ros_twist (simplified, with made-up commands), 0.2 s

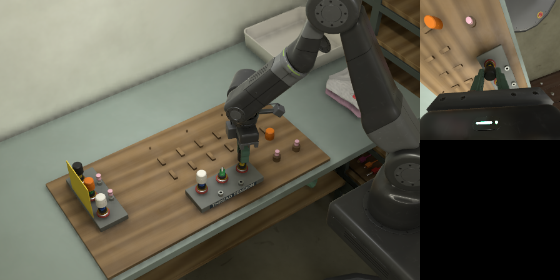R 410 214 876, 0 0 -100, -93 36 0, 26. Base. Camera -524 936 2091, 59 -39 -70, -55 -83 0

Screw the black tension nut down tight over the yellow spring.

twist: {linear: {x: -0.002, y: 0.000, z: 0.000}, angular: {x: 0.00, y: 0.00, z: -2.09}}
gripper: {position: 0.015}
cmd_vel: {linear: {x: 0.000, y: 0.000}, angular: {z: 0.00}}
